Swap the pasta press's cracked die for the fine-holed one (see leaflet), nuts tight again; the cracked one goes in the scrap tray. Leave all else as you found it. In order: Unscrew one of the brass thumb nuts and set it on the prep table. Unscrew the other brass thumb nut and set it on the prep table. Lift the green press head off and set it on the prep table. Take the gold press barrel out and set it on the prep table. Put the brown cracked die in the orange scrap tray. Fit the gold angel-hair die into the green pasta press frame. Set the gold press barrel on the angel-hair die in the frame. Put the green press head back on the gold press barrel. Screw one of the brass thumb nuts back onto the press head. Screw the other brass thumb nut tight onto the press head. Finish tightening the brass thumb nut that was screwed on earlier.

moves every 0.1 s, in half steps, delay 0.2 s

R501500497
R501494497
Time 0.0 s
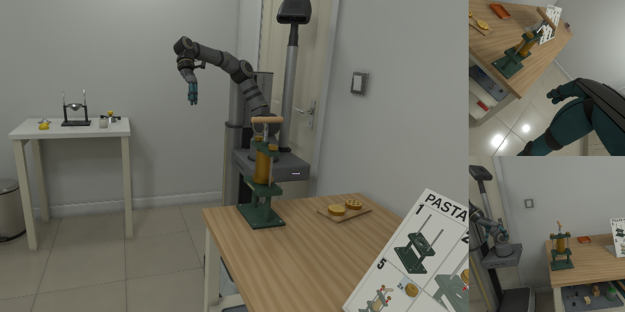C517 R462543560500600500532500405081t513490603i518589604m503590605e508519632

R501482497e500482500
R501464497e500464500
R501446497e499450498
R499436498e499446496
R499436498e499446496
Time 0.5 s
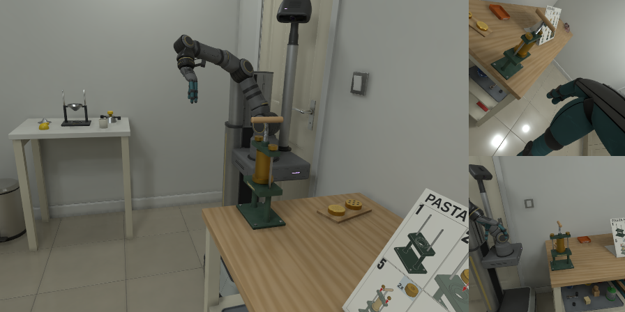C517 R462541560500600500532500405081t513490603i518589604m503590605e508517632

R501440497e499446498
R501446497e500446500
R501448497e501446502
R501456497e501446504
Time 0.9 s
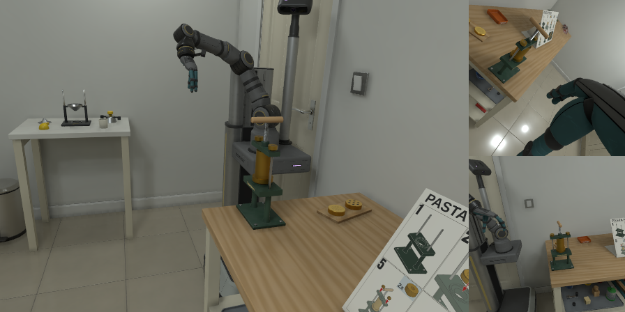C517 R462531560500600500531500405081t513490603i518589604m503590605e508509631

Re502460506
hold
hold
hold
